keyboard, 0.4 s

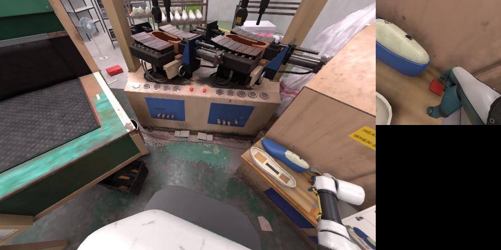R 678 735 179, 0 100 0, 80 0 60, 50, tips 16 2 124, 15 90 126, 6 43 74, -10 40 66, -21 39 60. Base. Head 19 50. Camera 1478, -1 78 63, 100 1 0

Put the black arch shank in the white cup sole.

> d3 x1 thumb 0 1 1
